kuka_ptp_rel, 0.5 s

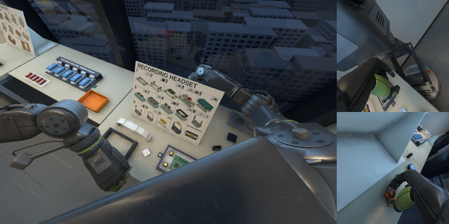R joints 40 42 -44 70 86 -61 -58, 529 -263 15, 0 0 -100, 45 89 1, 28, tips 15 25 124, 24 67 125, 6 67 125, -10 40 66, -22 39 59. L joints 99 43 -104 140 124 -66 -75, 169 111 212, 0 0 -100, 95 33 0, 14, tips 15 -26 124, 15 -67 125, 6 -44 74, -10 -40 66, -22 -39 59. Torso joints 449. Base. Head -20 58. Camera 88 -24 623, 50 -18 -85, -34 -94 0

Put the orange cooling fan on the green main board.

R: PTP_REL {A1 0.48, A2 2.71, A3 -1.28, A4 3.03, A5 1.61, A6 0.16, A7 1.55}
R: GRIP(11.7)
R: SET_thumb({thumb_x 0.5, thumb_y 1.9, thumb_z -0.5})
R: SET_index({index_x -0.4, index_y -2.1, index_z -1.0})
R: SET_middle({middle_x 0.0, middle_y -1.9, middle_z -0.5})
R: SET_ring({ring_x 0.1, ring_y -0.1, ring_z -3.8})
R: SET_little({little_x 0.8, little_y 0.5, little_z -2.8})
L: PTP_REL {A1 0.15, A2 0.00, A3 0.14, A4 0.09, A5 0.20, A6 -0.03, A7 0.11}
L: GRIP(14.4)
SET_torso({t1 -1.1})
